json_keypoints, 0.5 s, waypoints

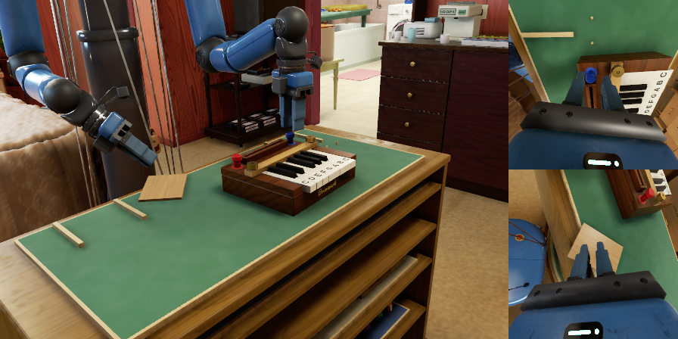R 374 -26 72, 30 67 -68, 85 14 50, 16. L 451 306 118, 1 -1 -100, 99 14 1, 32. Base. Camera 1330 -206 423, -84 39 -38, 44 90 -5
{"right": {"points": [338.4, -105.9, 154.4, 358.7, -28.3, 63.4, 389.2, -23.5, 81.4]}, "left": {"points": [449.1, 307.2, 237.7, 476.6, 309.5, 118.0, 424.7, 302.0, 117.5]}, "base": [0.0, 0.0, 0.000]}

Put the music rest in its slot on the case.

{"right": {"points": [310.0, -147.5, 108.8, 349.4, -45.8, 56.2, 360.5, -39.7, 86.4]}, "left": {"points": [480.6, 380.2, 238.5, 500.4, 371.2, 119.6, 473.7, 361.4, 119.3]}, "base": [0.1, -0.1, 0.000]}
